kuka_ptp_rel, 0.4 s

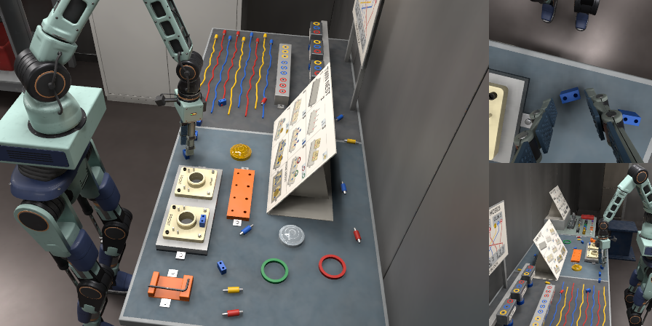R joints -42 34 -21 128 26 26 -29, 350 137 54, -7 -4 -100, -48 88 0, 43. Torso joints 452. Base. Camera 589 -889 1001, -4 71 -70, 99 9 4

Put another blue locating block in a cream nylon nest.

PTP_REL {A1 2.12, A2 2.70, A3 2.71, A4 -0.10, A5 1.38, A6 -3.04, A7 -1.91}
